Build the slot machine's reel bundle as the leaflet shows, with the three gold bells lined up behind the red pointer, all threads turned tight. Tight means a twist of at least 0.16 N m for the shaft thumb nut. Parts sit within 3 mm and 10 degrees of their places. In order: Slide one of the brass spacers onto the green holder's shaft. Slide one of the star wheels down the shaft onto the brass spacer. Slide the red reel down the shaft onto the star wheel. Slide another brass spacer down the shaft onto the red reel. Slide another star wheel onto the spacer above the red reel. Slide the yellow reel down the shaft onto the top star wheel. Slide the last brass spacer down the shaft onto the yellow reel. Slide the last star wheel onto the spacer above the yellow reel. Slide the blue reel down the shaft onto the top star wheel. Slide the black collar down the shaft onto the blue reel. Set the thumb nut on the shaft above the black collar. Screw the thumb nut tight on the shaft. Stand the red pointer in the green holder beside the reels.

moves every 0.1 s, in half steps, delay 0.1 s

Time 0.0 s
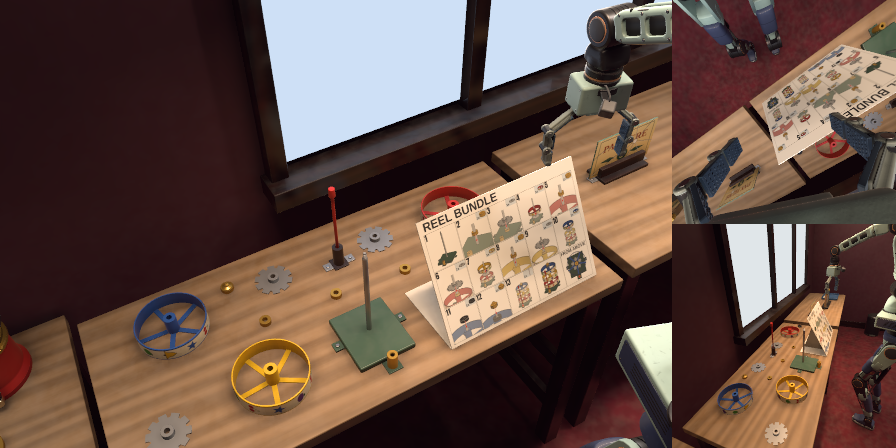C543 R609697502500600500401500488138e636597424

hold
B500501500
B501504500
B502508500
B502513500
B503517500
B504521500
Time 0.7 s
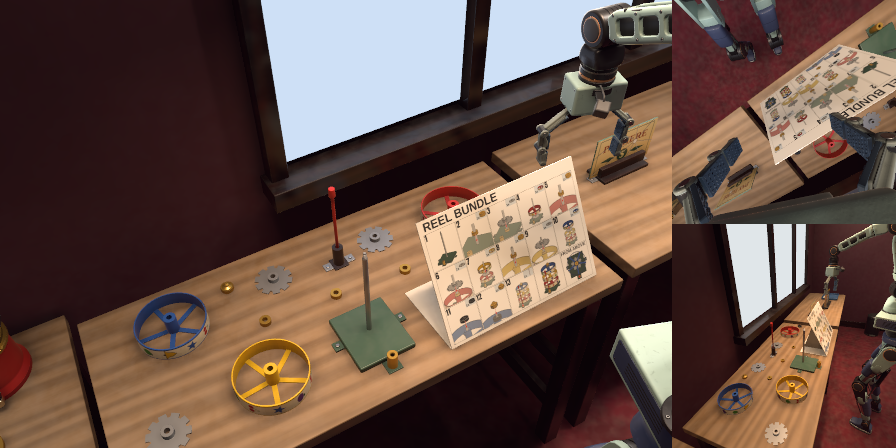C543 R606697502500600500401500488138e632597424

B504524500
B505527500
B505529500
B506532500
B506534500
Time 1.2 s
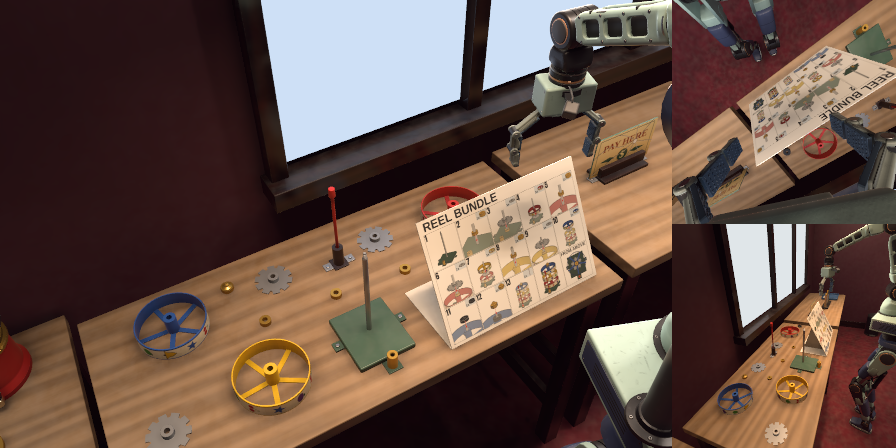C543 R592697503500600500401500488138e618597425

B507536500
B507537500
B507537500
B506537500
B506537500
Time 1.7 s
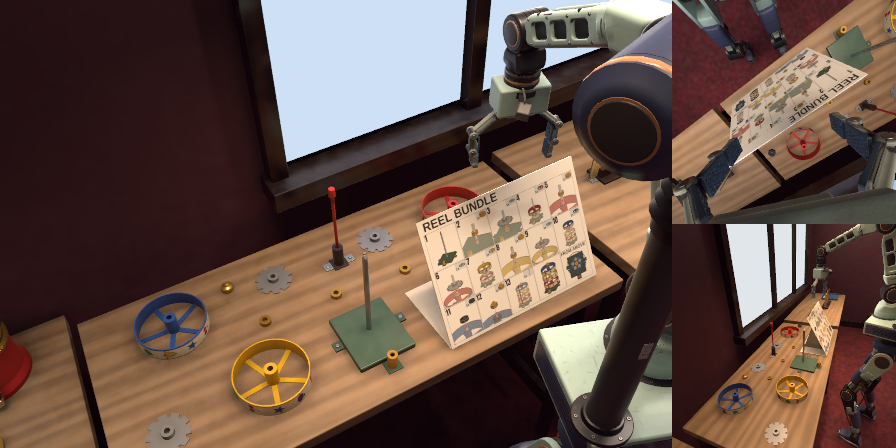C543 R571697505500600500401500488138e598597426

B507536500
B507535500
B506533500
B505530501
B505528501
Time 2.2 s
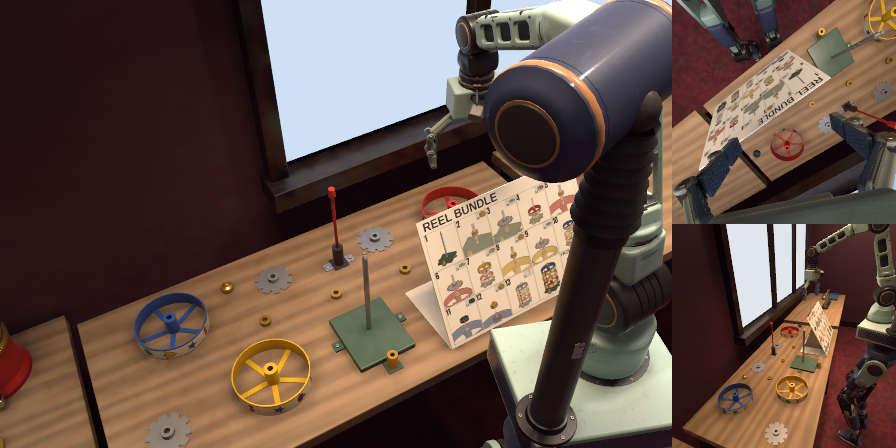C543 R551697506500600500401500488138e578597428

B505525500
B504522499
B503519500
B503515500
B502510500
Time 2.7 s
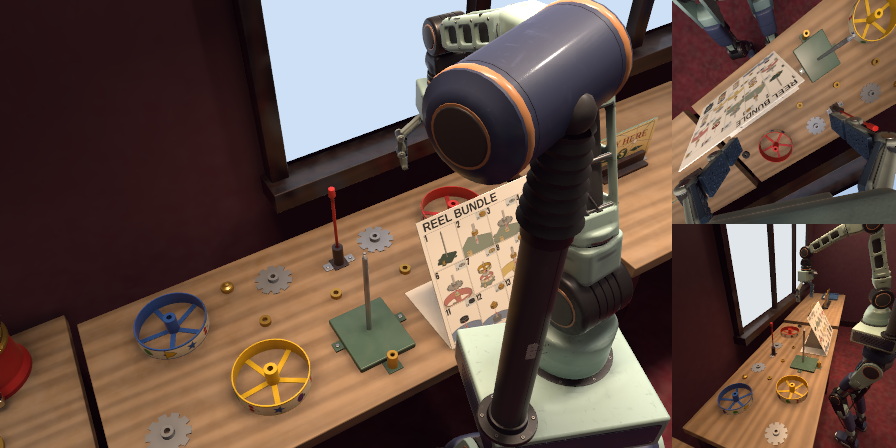C543 R538697506500600500401500488138e564597428

B501506500
hold
hold
hold
hold
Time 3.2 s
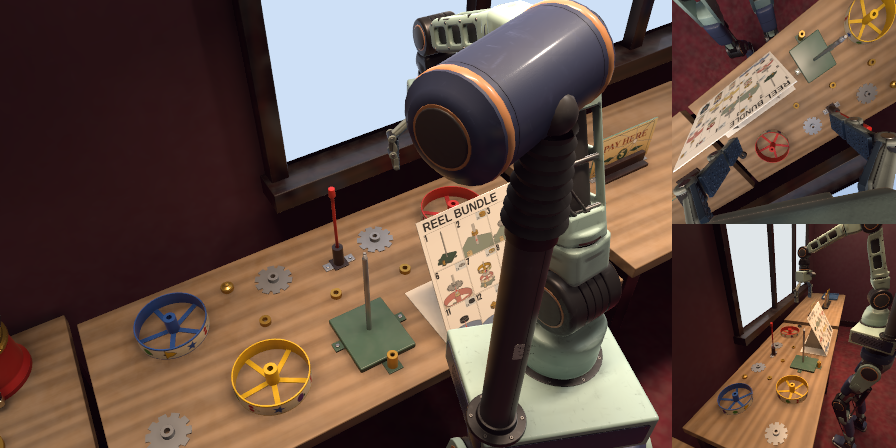C543 R535697507500600500401500488138e561597428

hold
R476510499503492500460
R449522496504482501460
R423532491506474500460
R412534491507468501460
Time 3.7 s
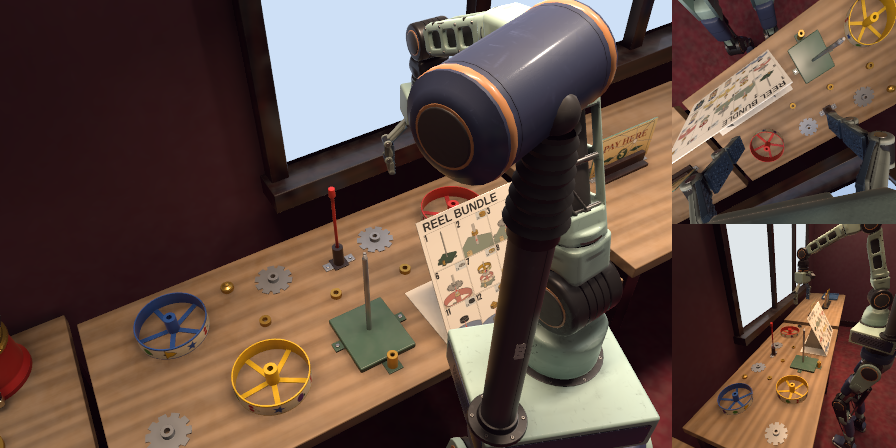C543 R529700506500600502402500482127e560598429

R408536490507464504460
R416536489507464504460
R425534489507464504473
R430532489507462504500
R438530490506464506500
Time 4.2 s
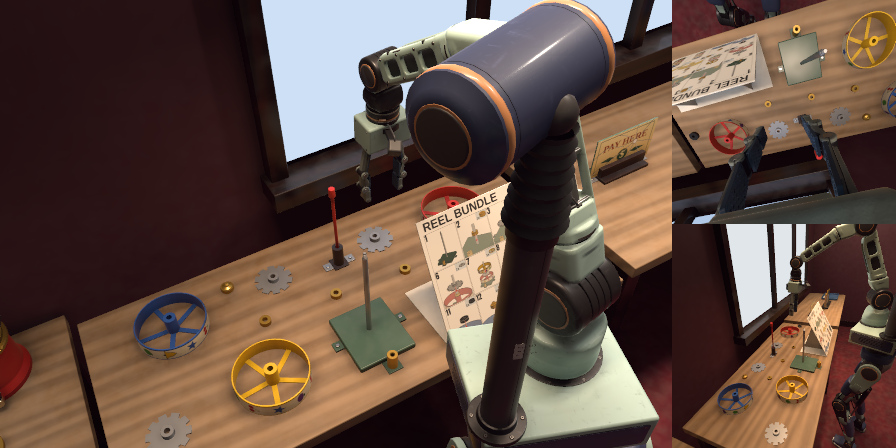C543 R506709504497600507413501451058e553600433

R440530490506464506500
R443530490504464504500
R445530492503464506500
R447530491503464506500
R450530491503464506500
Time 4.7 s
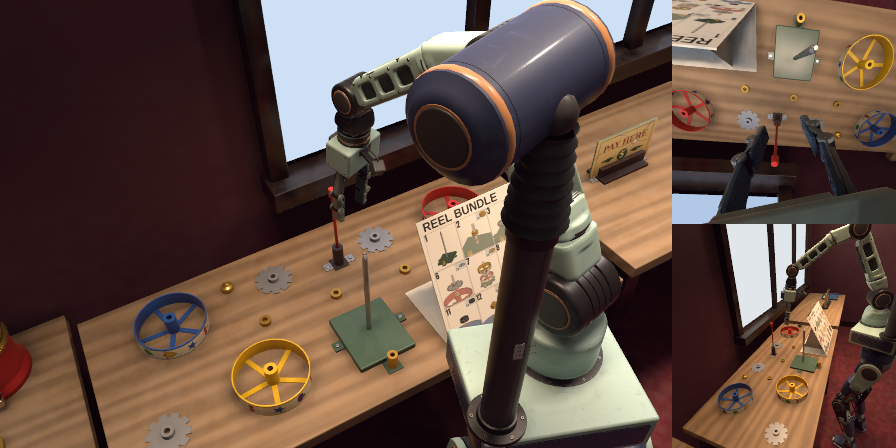C543 R490718501490599509435500424058e547604438

R453530491503464506500
R453532491504464507500
R456532491503464508500
R456532491502464507500
R456534491503464508500
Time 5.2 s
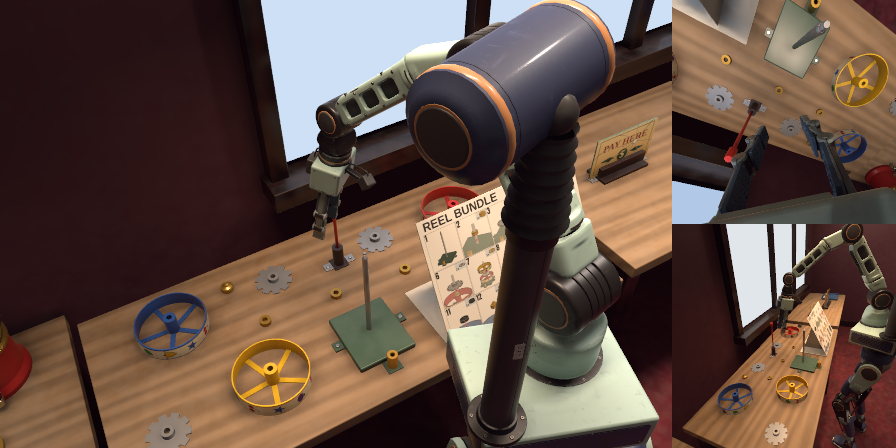C543 R476727498482598507465500406058e543608445

R454536490502464510500
R456540488500464511500
R457542490500466511500
R457542490500466511500
R457546487500464514500
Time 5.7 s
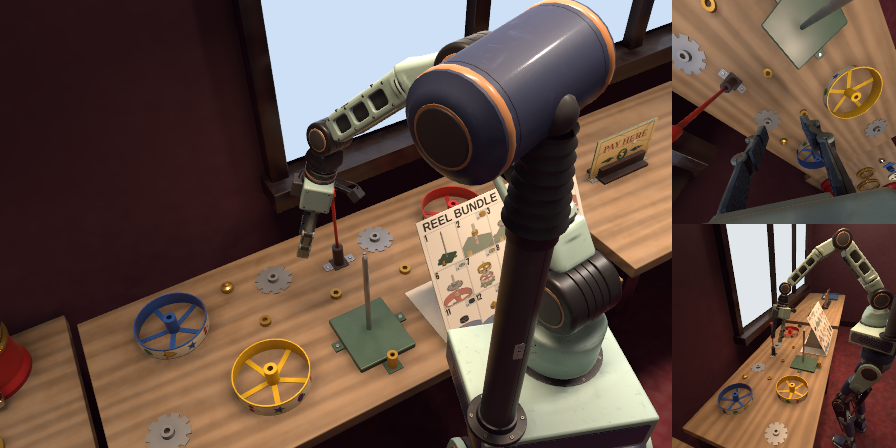C543 R464737496472596500499500400058e540616455

R456552488498464514500
R457556487496466513500
R456562486496466513500
R456570483496466513500
R459582483497466511500
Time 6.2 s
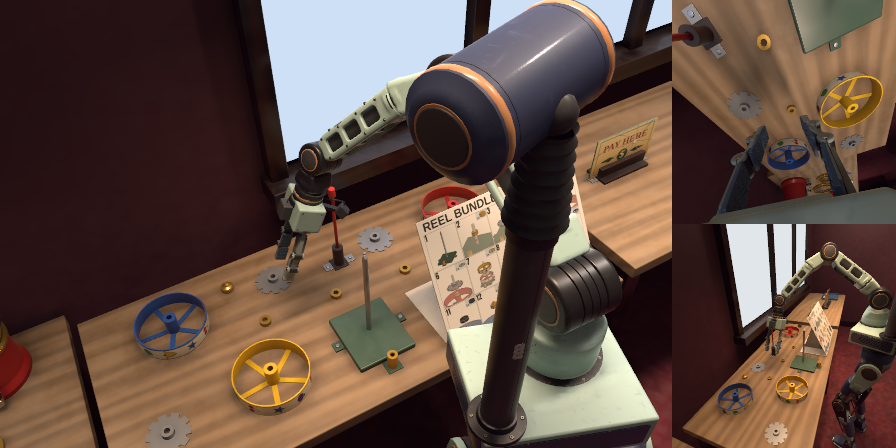C543 R452752492463592487533499405058e538632471

R460586481496466510500
R468572481497474509500
R480552486497482506500
R488530492499490504500
R496516496500496503500
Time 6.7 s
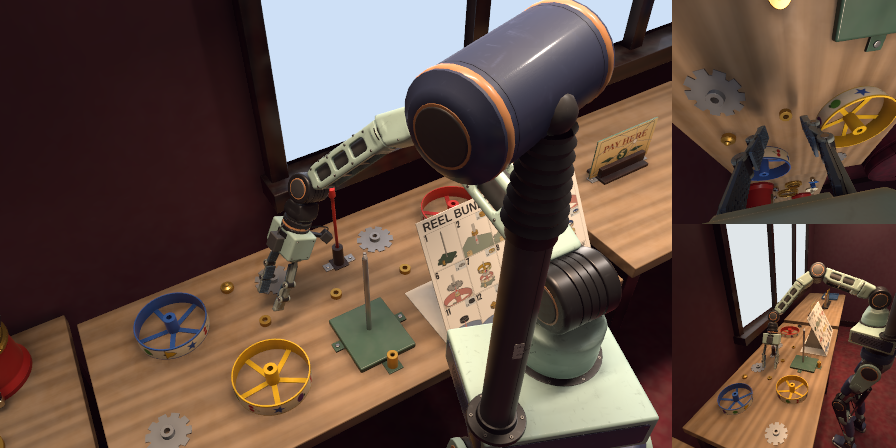C543 R442772488462588473557500418058e533655481

R499504499
R500498500500500500500
hold
hold
R494512494
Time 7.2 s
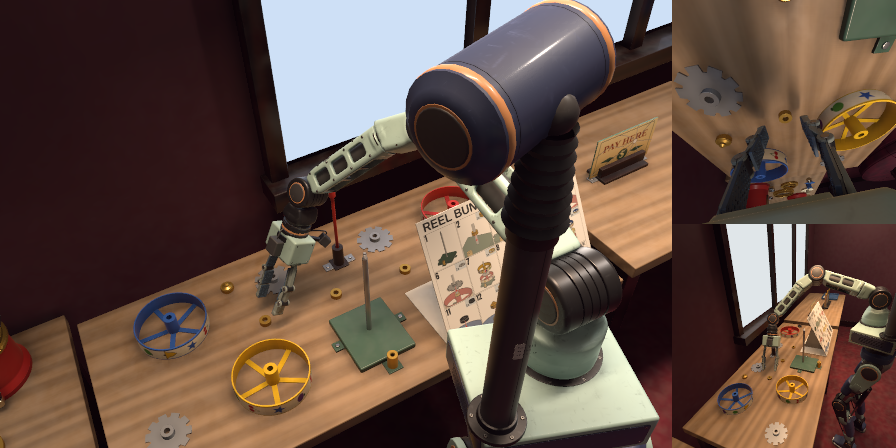C543 R442773487461588472559500419058e533657482

R490526488
R485534483
R484534485500498500492
R487530488
R491524492
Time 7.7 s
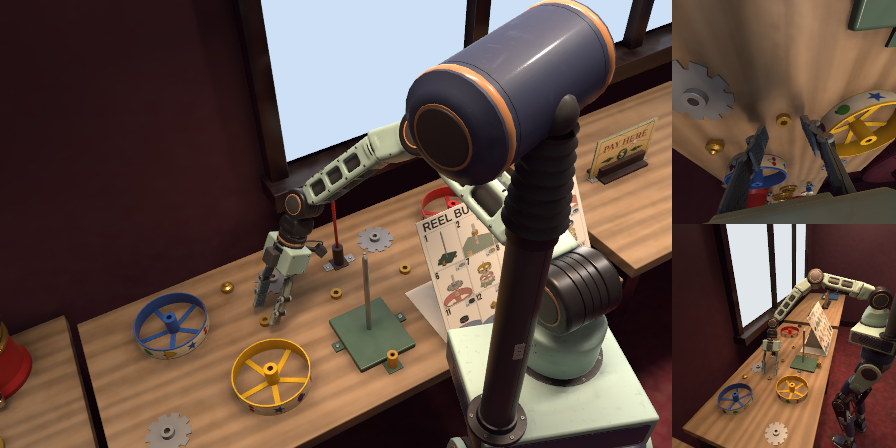C543 R439780484462588472559500419058e529662481

R496514496
hold
hold
R499498501500502500460
R499500501500502500460
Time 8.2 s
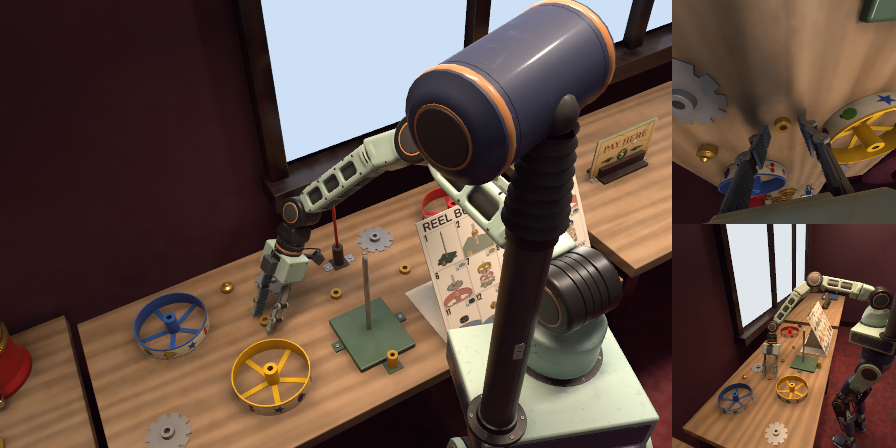C543 R438783483462588472559500420050e528665481

R500500500500500500460
R500500500500500500460
R500500500500500500470
hold
R500496500
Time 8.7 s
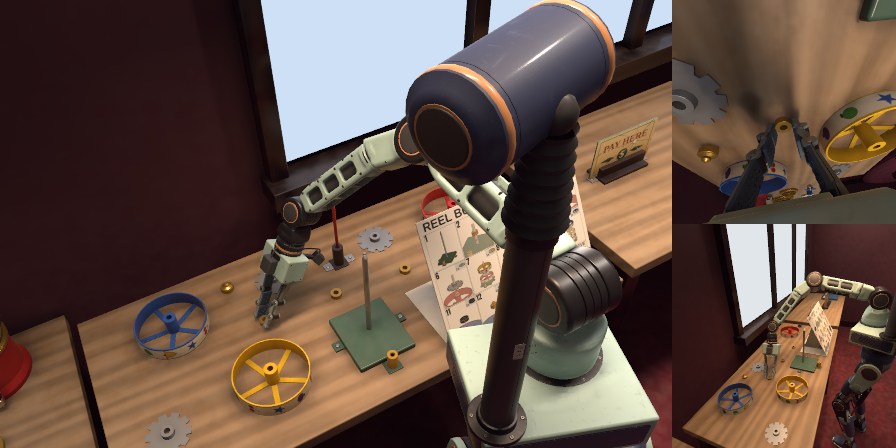C543 R437783483461588472559500419027e528665481

R501480499500498500500
R506460497500496500500
R521440492500488500500e517450494
R535424489500478500500
R545412488499470499500
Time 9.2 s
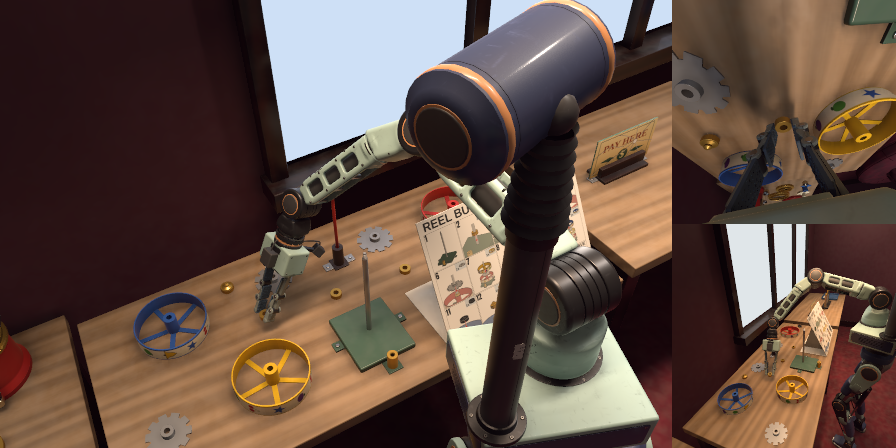C543 R439776482463588471562500422027e530658480

R545410485499466499500
R542414488499462499500
R539420490499460499500
R537428493499462499500
R537432493500462500500
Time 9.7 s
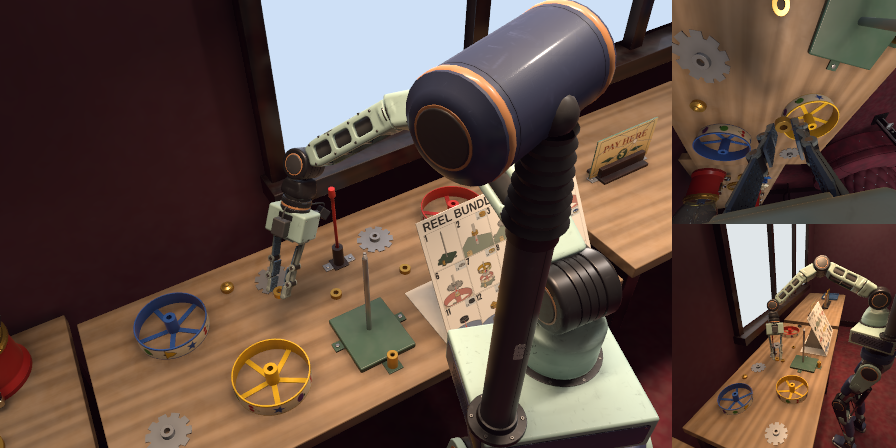C543 R451752479474588460584500445027e539644479

R538436492500462500500
R539442493499462499500
R544444495499462499500
R548446493499462499500
R555448491499462499500
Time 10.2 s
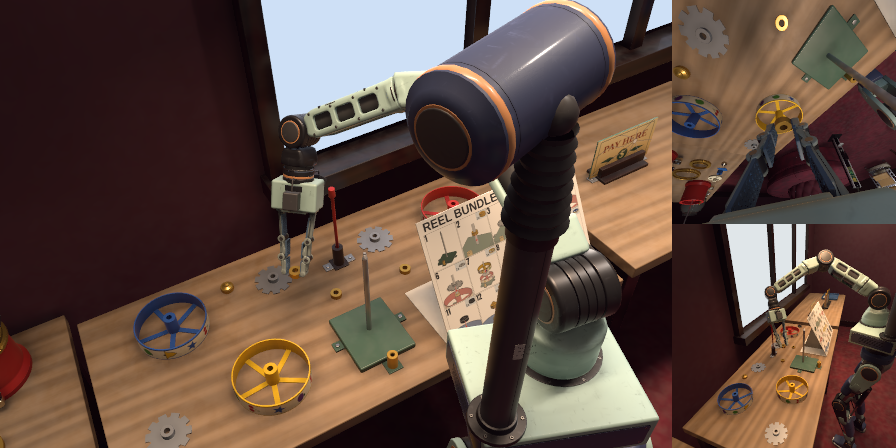C543 R462735477489588454598500478027e543638477

R559452493500462500500
R568450490500462500500
R579450489499464499500
R587454486499466499500
R587462486499470499500
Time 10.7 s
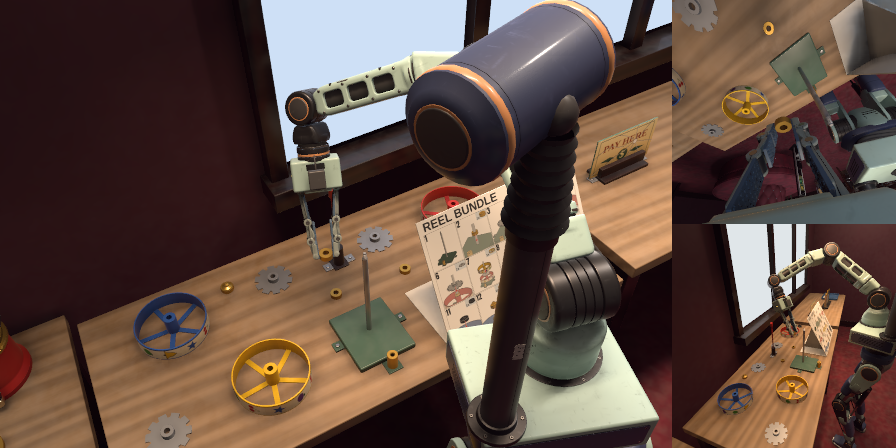C543 R480721474506588453599500514027e551629474

R569476488499478499500
R545492493499486499500
R524500498
R510500498499498499500
R504500498
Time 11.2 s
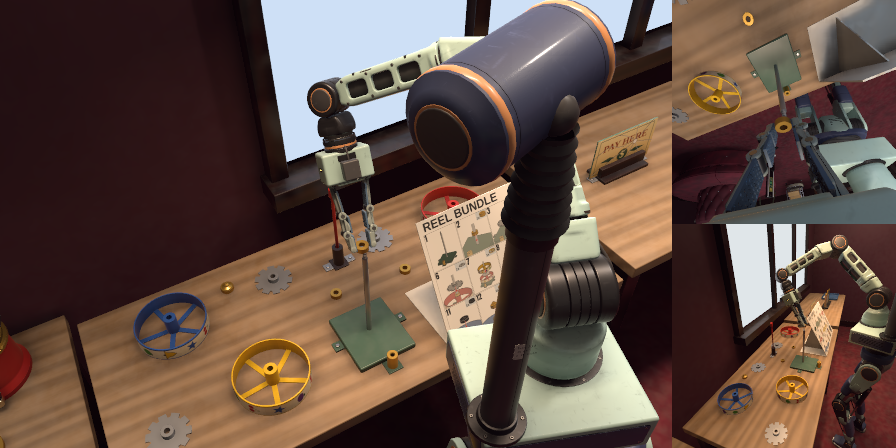C543 R496715472515588455595500531027e560622470

R500500500
hold
hold
R500510500
R501520501
R501526501
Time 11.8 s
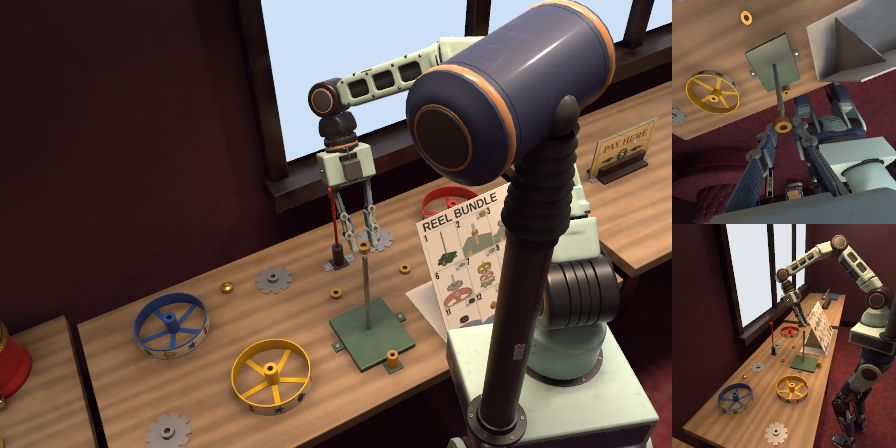C543 R497716472515588455595500531027e560622470

R501530501
R500532500503500500500
R500534500
R500548500
R500564500
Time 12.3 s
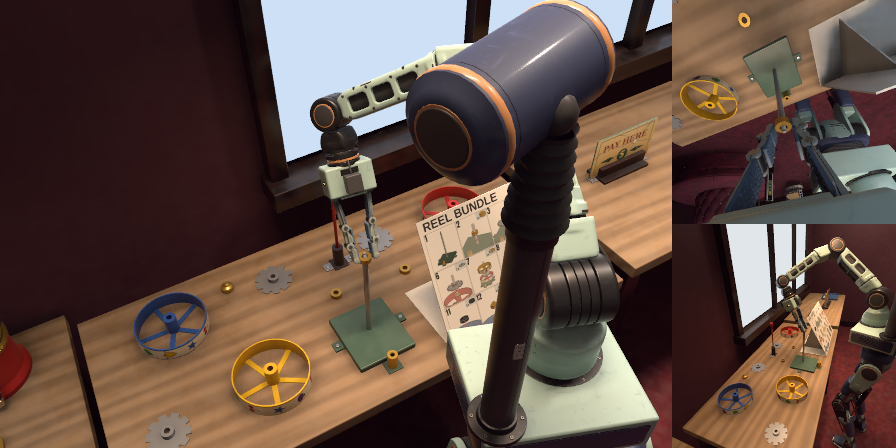C543 R497724472515588455595499531027e559625473

R500576500
R500582500
R500588500
R500588500
R499584501
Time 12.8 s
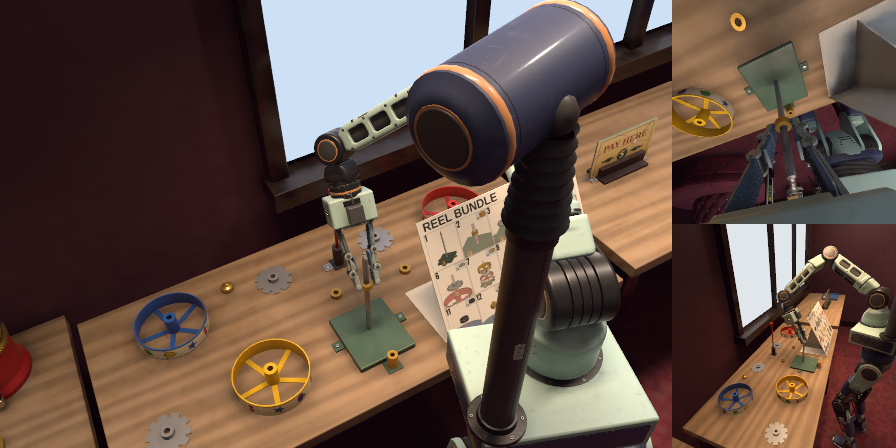C543 R497746472515588455595500532027e555636480

R499584501
R500584500
R501582501
R500572500
R500558500
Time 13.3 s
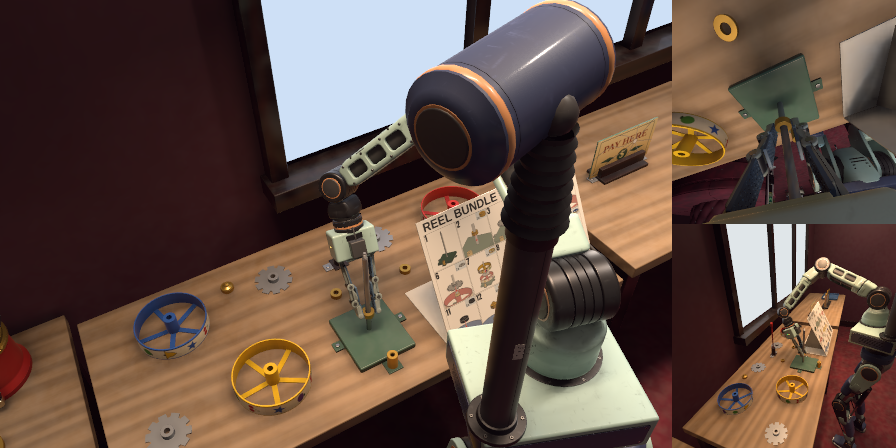C543 R497769472515588455595499532027e550650486

R500540500
R500526500
R500514500500500500500
hold
hold
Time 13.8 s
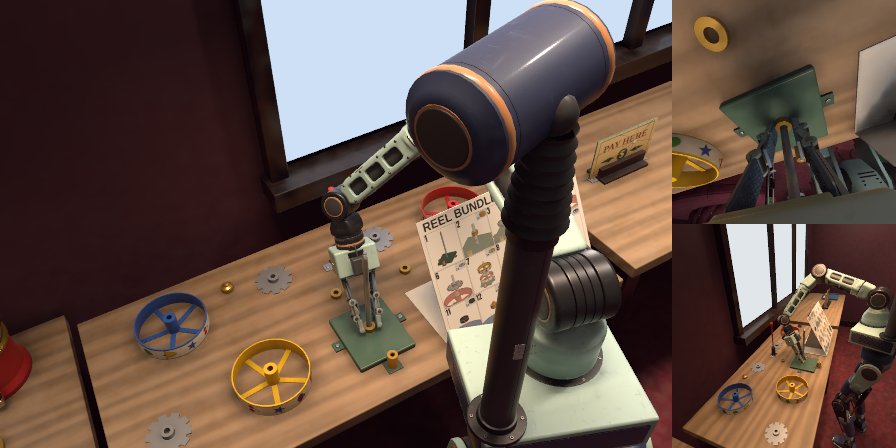C543 R497779472515588455595500532027e547657488

R499502501500500500515
hold
hold
hold
hold
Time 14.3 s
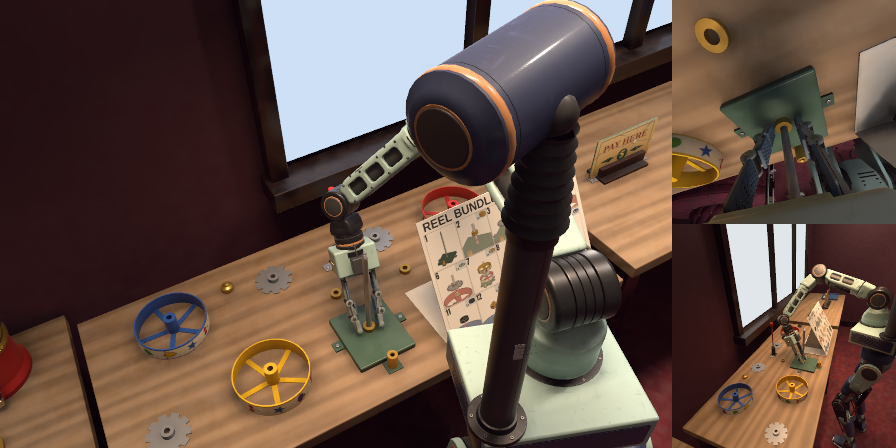C543 R497780472515588455595500532042e547657488

hold
R499492504500500500516
R496474513
R479466519
R455474521
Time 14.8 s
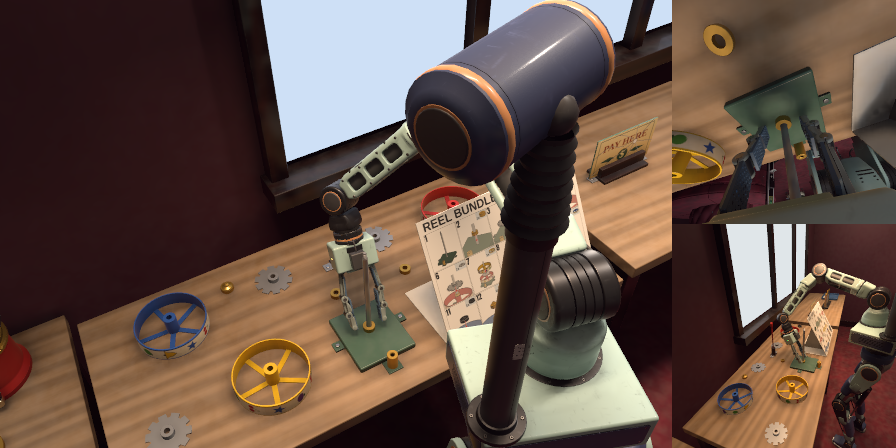C543 R496776474515588455595500531058e548656488

R430484516
R410488505
R396486490500504500500
R396486476500510500500
R400486463501516501500
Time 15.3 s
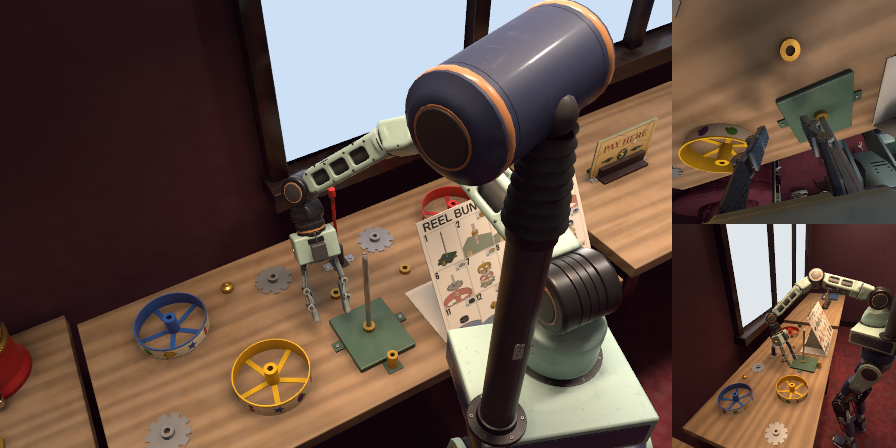C543 R473771475515588454596499529058e535662484

R404486453501518501500
R405486446500522500500
R411488443500524500500
R414490440500526503500
R415492436500530503500
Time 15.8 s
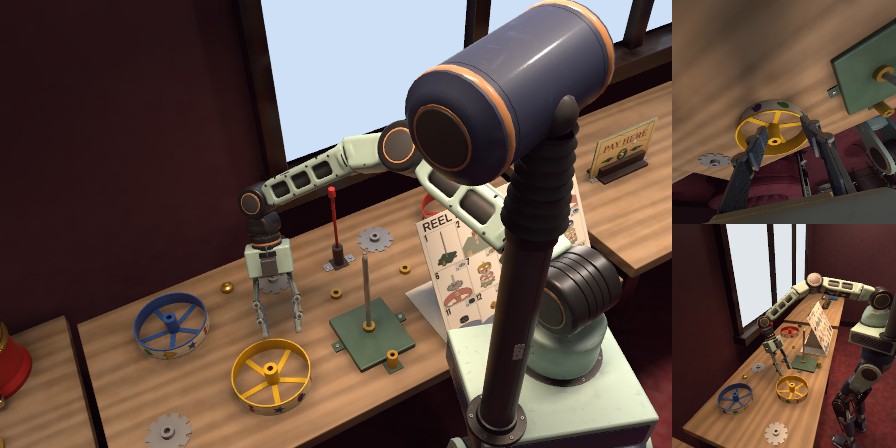C543 R447768461506588453599499511058e520666476

R413494432499532501500
R416496431499532501500
R416500431501532501500
R418502433501532501500
R418504433499528501500
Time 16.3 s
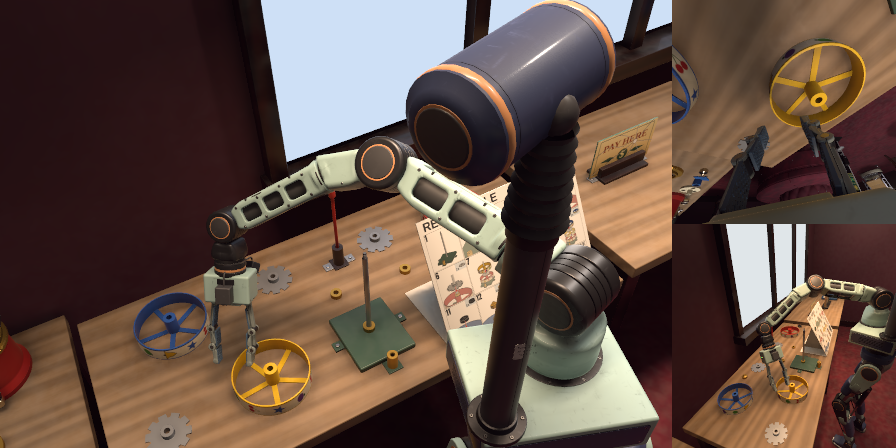C543 R424767443492588453598499481058e509666466

R418508433499526501500
R416512434501524501500
R416516434501520501500
R428520445500516503500
R447522460500512503500
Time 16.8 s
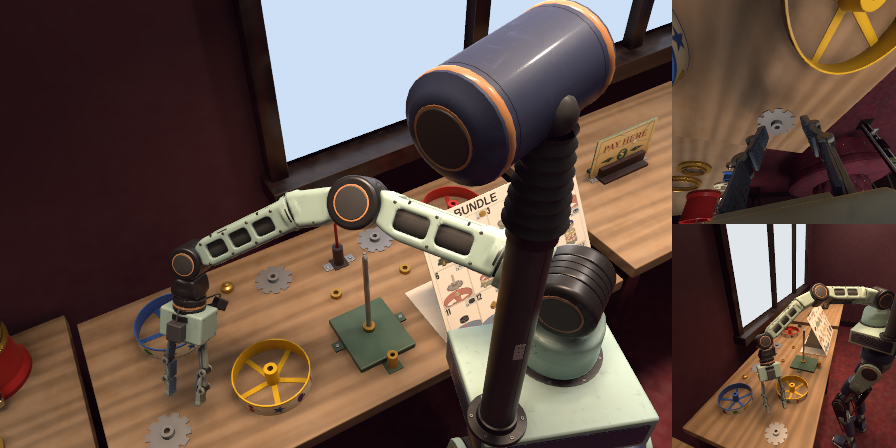C543 R401770424482588456592499460058e496673451

R467516477500508503500
R484508488
R493504496500502500500
hold
hold
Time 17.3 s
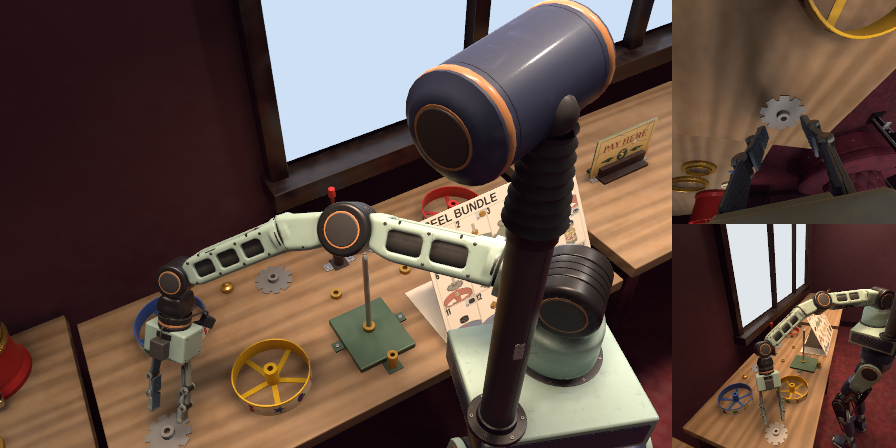C543 R394773419479588457589499455058e491680443

hold
hold
R496510493
R493524487
R492534482
R491534483501500501492
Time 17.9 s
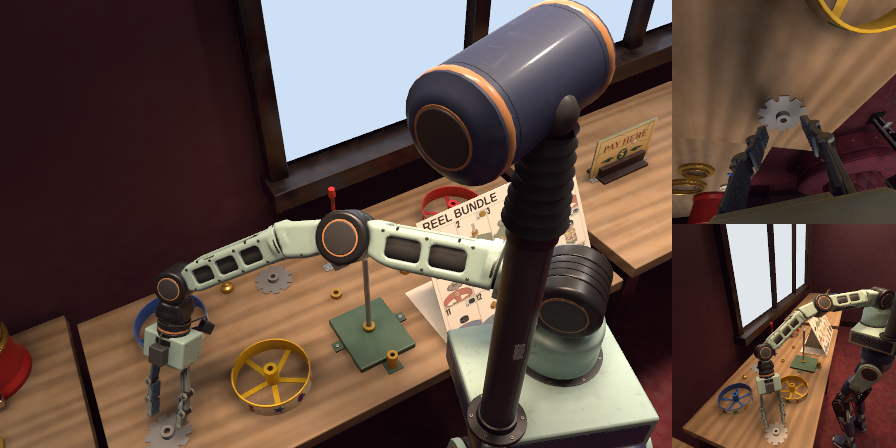C543 R393776418479588457589499455058e490683441

R493530485
R494524489
R496512493
hold
R500500500
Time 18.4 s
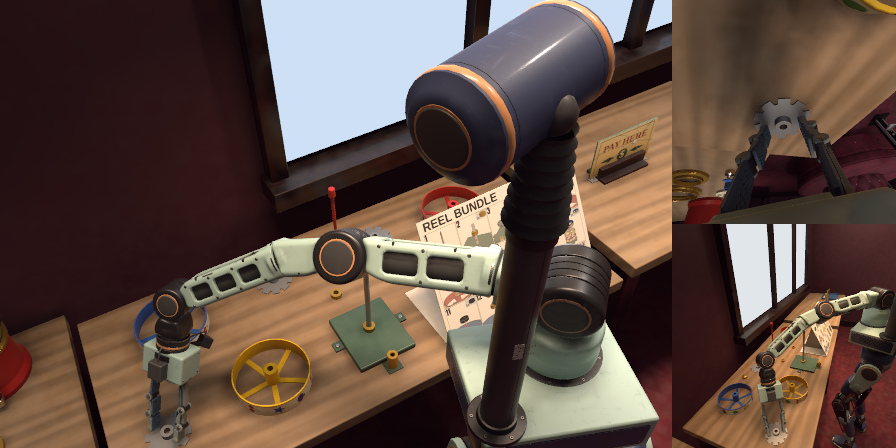C543 R392782414479588458589500455050e489690436

R500500503500500500460
R499500501500500500460
R500500500500500500460
R501500499500500500460
R500500500500500500470
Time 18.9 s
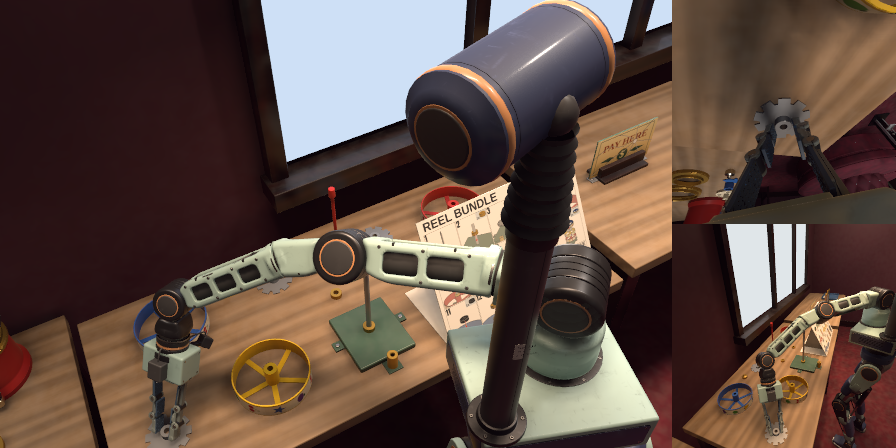C543 R392782414479588458589500455028e489690436

hold
R500496500
R501484501
R504468504499498501500
R523458516499494501500
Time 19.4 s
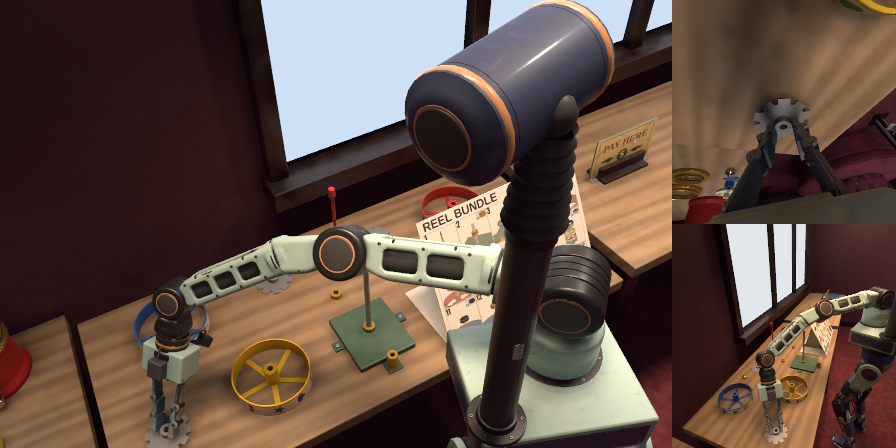C543 R392780415478588458589500455027e489689437

R543454530500490500500
R561448544500484500500
R568442548499480499500
R571438548499478499500
R569438546500478497500
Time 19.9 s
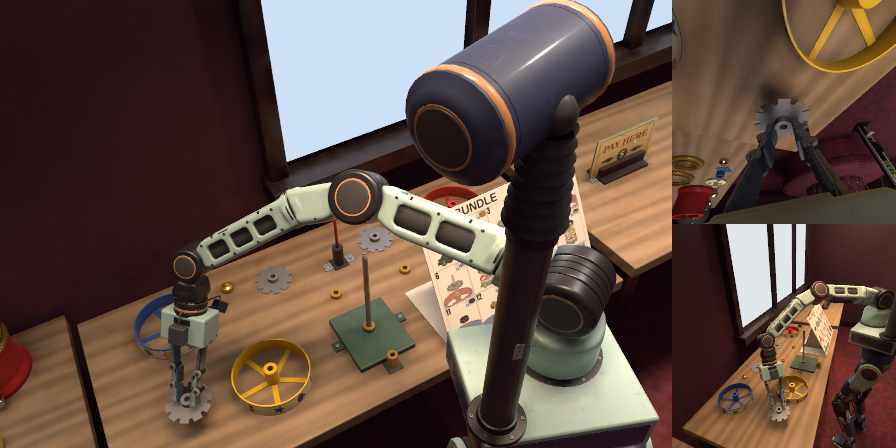C543 R406766425483588455594501467027e497671451

R568436545500476497500
R569434543499472499500
R569432543499468499500
R570430542499468499500
R570432542499466499500
